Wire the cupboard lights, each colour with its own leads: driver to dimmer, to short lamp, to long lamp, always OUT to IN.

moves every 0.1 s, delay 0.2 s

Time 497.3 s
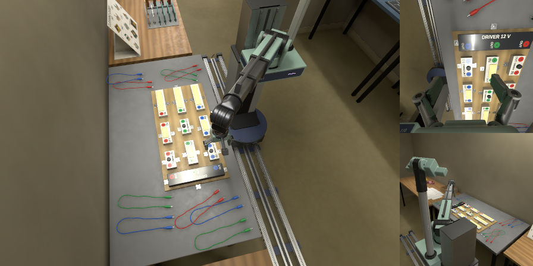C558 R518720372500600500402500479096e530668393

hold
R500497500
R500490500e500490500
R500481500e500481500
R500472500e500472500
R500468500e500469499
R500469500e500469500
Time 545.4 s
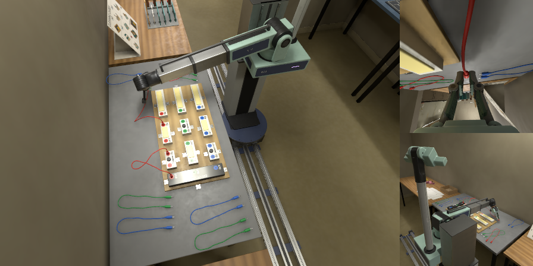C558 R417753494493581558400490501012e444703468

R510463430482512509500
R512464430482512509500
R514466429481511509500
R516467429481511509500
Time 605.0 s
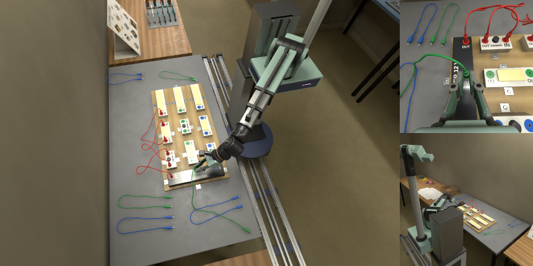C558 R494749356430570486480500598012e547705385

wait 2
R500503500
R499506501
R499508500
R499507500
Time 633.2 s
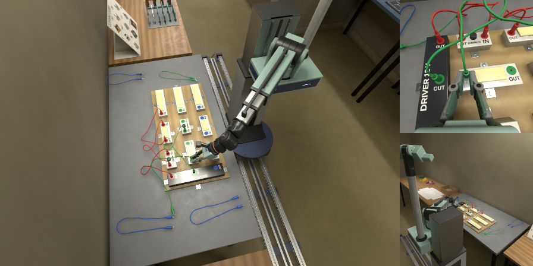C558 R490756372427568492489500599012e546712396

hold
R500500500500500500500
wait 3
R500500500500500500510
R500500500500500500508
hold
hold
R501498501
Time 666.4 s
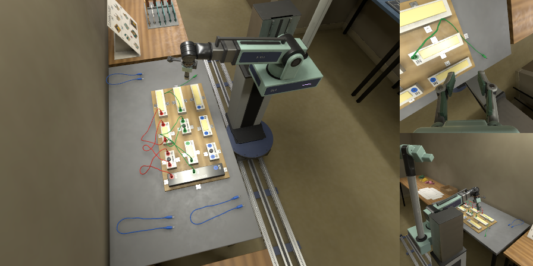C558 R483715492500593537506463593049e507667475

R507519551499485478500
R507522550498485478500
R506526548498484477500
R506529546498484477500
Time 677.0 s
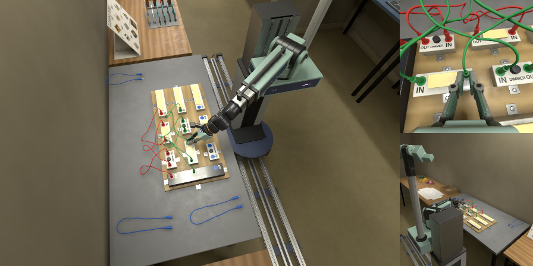C558 R485756398430571492488500599012e542709420

hold
R500500500500500500500
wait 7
R500500500500500500510
R500500500500500500508
hold
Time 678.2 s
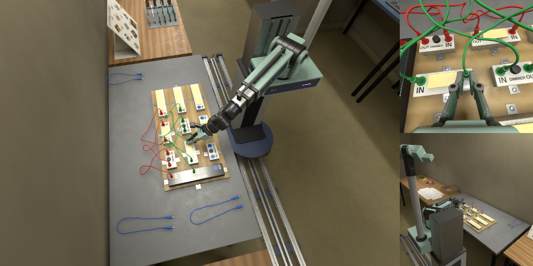C558 R484756398430571492488500599012e542709420

hold
R502498499
R507491500
R511482501
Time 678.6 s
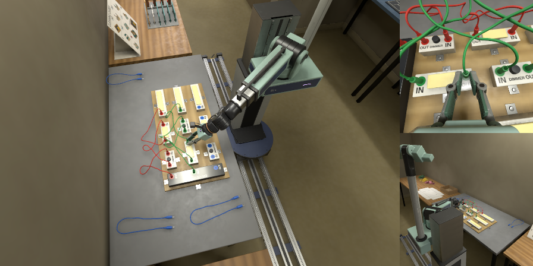C558 R484755398430571492488500599019e542709420

R512474501500500496500
R509466499501500491500
R504454493502501485500
R499445485502501479529
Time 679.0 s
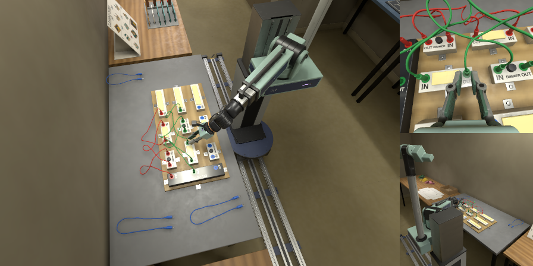C558 R488749399432573492488500599020e544703421

R491442473503500476500
R484447461503500474500
R475460450503500474500
R469473443503500473500
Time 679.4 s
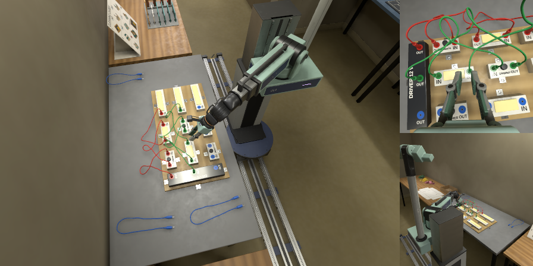C558 R487734394448585494490500599020e532683413

R464489440503500473500
R464501441502500474500
R469511451502501478500
R477515463502501483500
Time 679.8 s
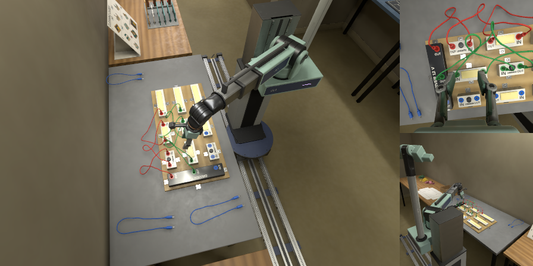C558 R477726377475597497490501599049e507673393

R487512478501500489500
R494507489
hold
hold
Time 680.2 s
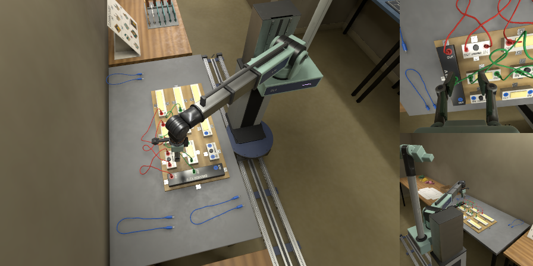C558 R470730365493600499491501600049e492674383

hold
B502500500
B510500500
B525500500
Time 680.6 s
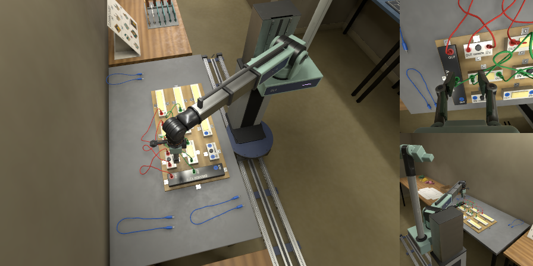C558 R470730365494600498490501600049e492675382

B541500500
B551500500
B553500500
B547500500
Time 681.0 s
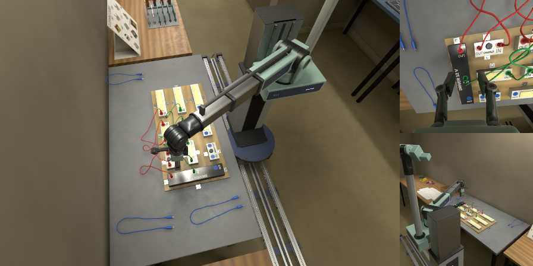C558 R473730350494600498490501600049e495675368

B535500500
B518500500
hold
hold
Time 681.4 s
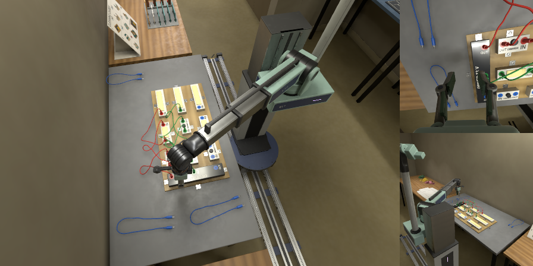C558 R476730334494600499490501600049e498675352

hold
hold
hold
R496503493500500496500
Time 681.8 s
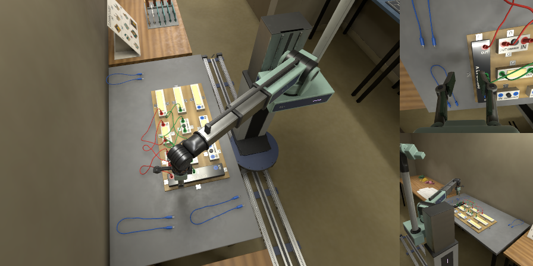C558 R476730336494600498490501600049e498675353

R492507484501500492500
R485514472502501485500
R481520464503501480500
R478524459503501476500
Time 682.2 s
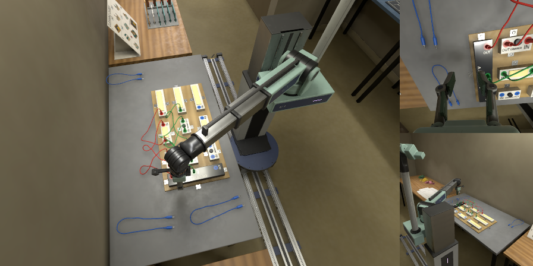C558 R474732332500600499491501600049e492676349

R477527457503501474500
R477530456503501474500
R477531456503501474500
R478534457502501474500
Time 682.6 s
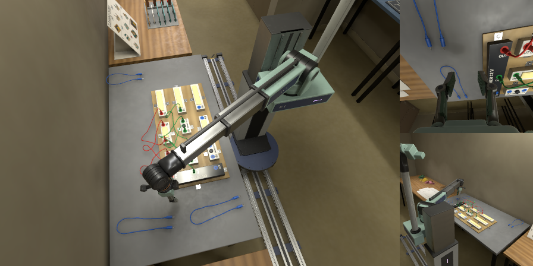C558 R467740319526596502492500600049e471685334

R478534460502501474500
R482532468502500478500
R486527476502500482500
R493519486501500489500
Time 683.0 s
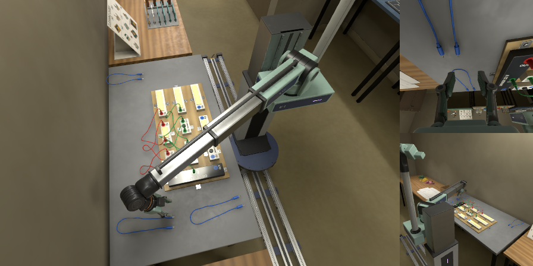C558 R460750306552586503493500600049e450700320

hold
R499504498
R500501500500500499500
hold
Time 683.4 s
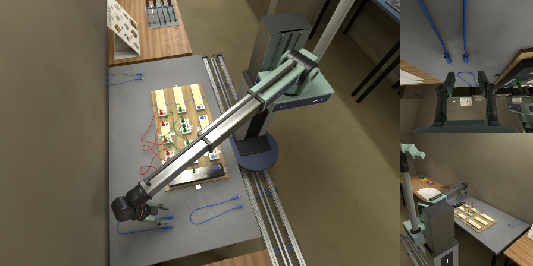C558 R458755303560580504493500600049e443707316

hold
R500514500500501498478
R500527500500501496500
R500533500501501495500
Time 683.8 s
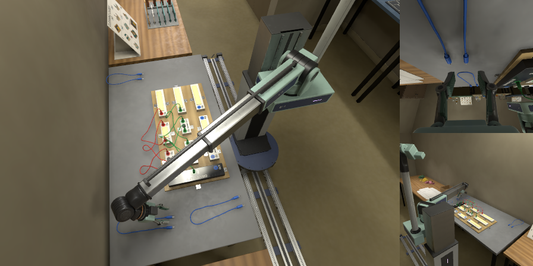C558 R458755303560580504493500600048e443708316

R500528500
R500519500
R500512500500500499500
hold
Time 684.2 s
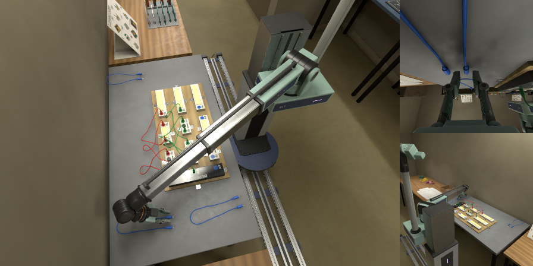C558 R458764303564577504494500600027e441717316

R500503500
hold
R500501500500500500473
hold
hold
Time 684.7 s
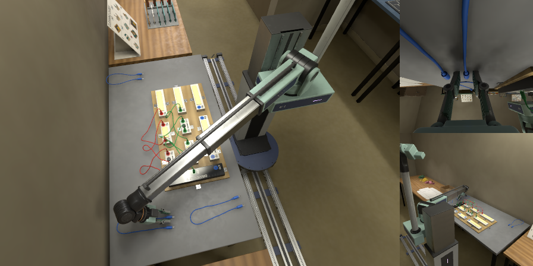C558 R458766303564577504494500600027e441719316

hold
hold
hold
hold
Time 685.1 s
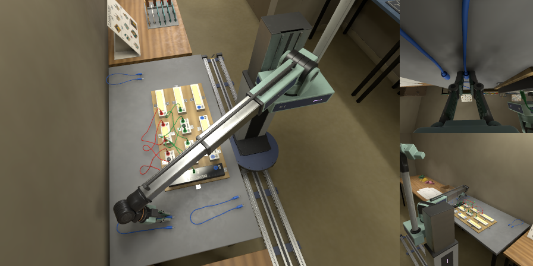C558 R458766303564577504494500600012e441719316

hold
R505494503500501504500
R510487508500502509500
R521478517501502515500
R531473525501503520500
R538474531502503524500
R542476534502504525500
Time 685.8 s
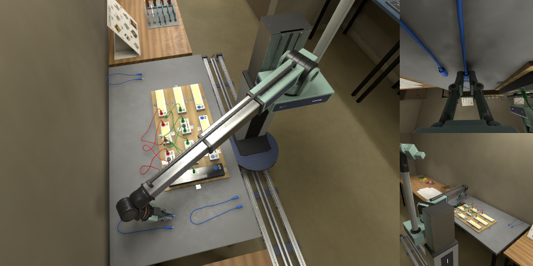C558 R462762306556582503496499600012e451710321

R543477535502504526500
R544480536502504526500
R544481536502504526500
R545482536502504526500
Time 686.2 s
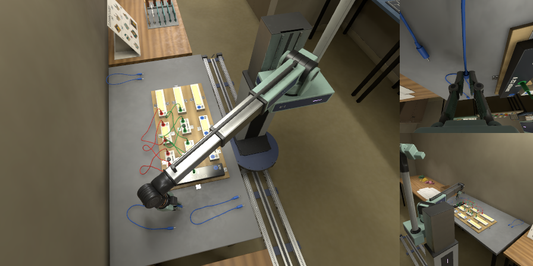C558 R475755316533594504500496600012e478698332

R545484536502504526500
R545484536502504526500
R545485537502503526500
R546487537502503526500
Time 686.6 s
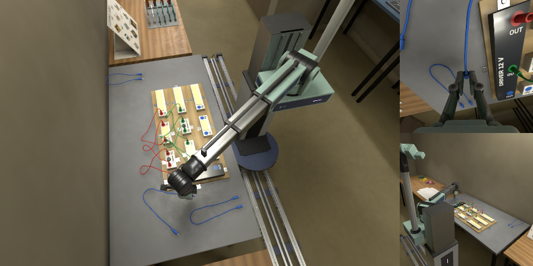C558 R489749327505600506506494600012e507691343

R546488538502504526500
R546489537502504526500
R546491537502504526500
R546492537502504526500
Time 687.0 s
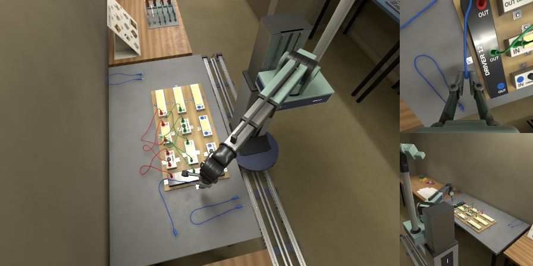C558 R503745338478597508512494599012e535689354

R546494538502504526500
R546496538502504526500
R546501537501503526500
R544506535501503525500
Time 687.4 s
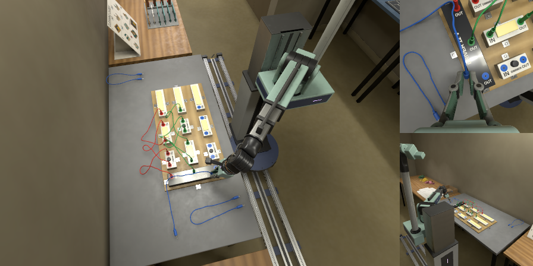C558 R518743349452587513518496598012e562692365

R536512529501503521500
R524516520501503517500
R503517510501502511500
R483514503
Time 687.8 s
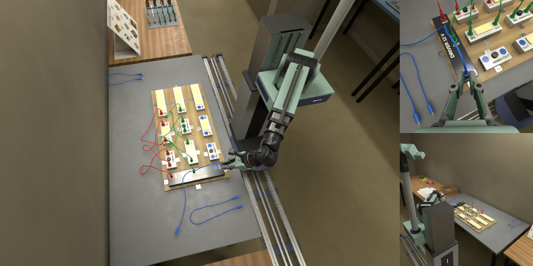C558 R531745360432571516522499598012e581701374

R469510499
R464506497
R473503498
R484501499
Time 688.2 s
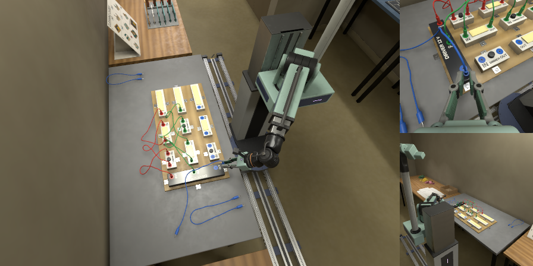C558 R527749361427566517523500597012e577706373

hold
hold
hold
hold
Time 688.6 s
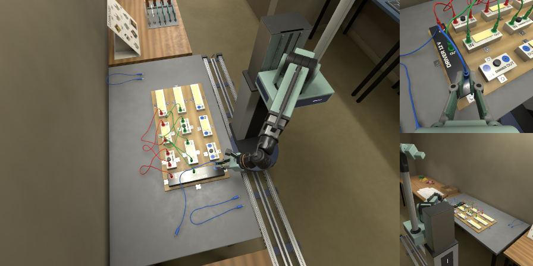C558 R521749361427566517523500597012e574707373

R501503500
R501506501
R500507501
R500507501
R500506500
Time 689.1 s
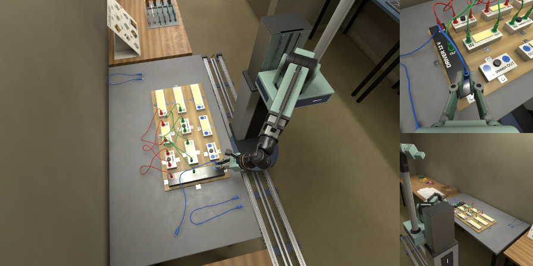C558 R521750361427566517523500597012e574708373

R500506500
hold
hold
hold
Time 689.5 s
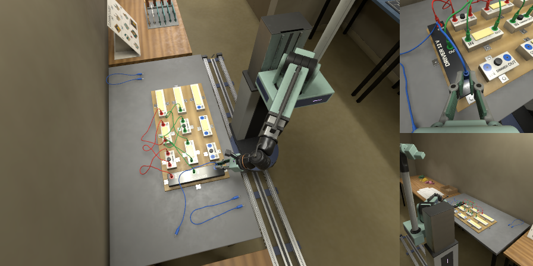C558 R521752361427566517523500597012e574709373

hold
R500504500
R500507500
R500510500
R500511500
